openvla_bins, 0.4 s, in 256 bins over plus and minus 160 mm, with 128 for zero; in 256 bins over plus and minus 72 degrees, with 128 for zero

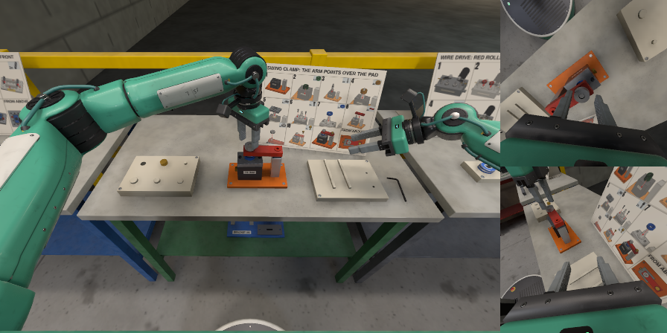R 304 -67 607, -74 16 66, 42 -66 63, 52. L -4 -78 619, 1 69 73, -68 -53 51, 44. Base. Head 0 46. Camera 1373, 0 -69 -72

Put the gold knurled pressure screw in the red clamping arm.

128 128 128 128 128 128 120 96 123 128 128 91 89 101 128 128 128 128 128
